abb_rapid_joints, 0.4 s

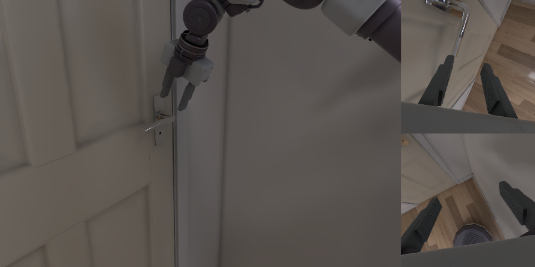R joints 153 16 -107 110 -51 19 -13, 485 45 1232, 55 33 -77, 51 -86 -1, 104. L joints -31 139 8 72 -49 28 -109, 581 590 1097, 37 25 -89, -58 -68 -43, 46. Torso joints 658. Camera -197 662 1310, 92 -17 -35, -17 -98 1
T_ROB_R: MoveAbsJ [153.3,15.7,-107.2,110.4,-51.2,18.8,-13.0], vmax, fine, tool0;
T_ROB_R: g_MoveTo 104.0;
T_ROB_L: MoveAbsJ [-31.4,139.4,7.7,71.8,-48.7,28.0,-109.5], vmax, fine, tool0;
T_ROB_L: g_MoveTo 46.0;
Set_torso [658.4];

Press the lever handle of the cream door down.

T_ROB_R: MoveAbsJ [153.3,15.8,-107.2,110.5,-51.2,18.9,-13.0], vmax, fine, tool0;
T_ROB_L: MoveAbsJ [-34.4,139.8,6.9,69.8,-45.2,26.1,-112.8], vmax, fine, tool0;
